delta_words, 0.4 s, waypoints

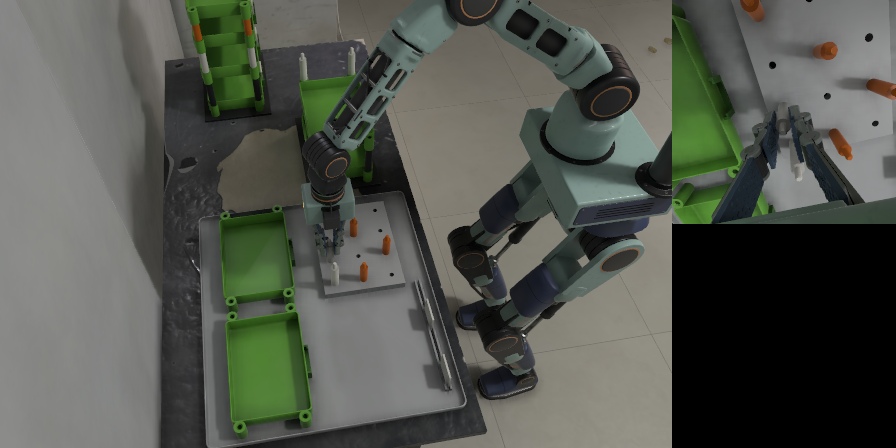R -25 1051 739, 0 100 1, 99 0 16, 16. Base. Camera 1128, -1 80 60, 100 1 0

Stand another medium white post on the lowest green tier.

R left 1 up 47 away 9 close 16
